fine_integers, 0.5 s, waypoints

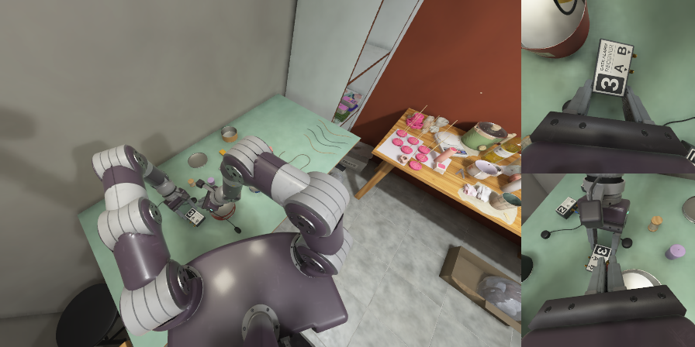R 389 152 132, 29 66 -69, 92 -40 -1, 8. L 409 235 37, -33 -23 -92, -65 76 5, 54. Base. Camera 13 -17 842, 54 -15 -83, -26 -97 0
38856,15197,13222,-21360,-13939,-9034,751,40918,23544,3679,9663,-25606,1348,5428,0,0,0

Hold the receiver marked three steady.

38980,15571,12510,-21368,-13944,-9040,0,38745,24800,7269,17638,-19563,752,4456,-3,0,-1
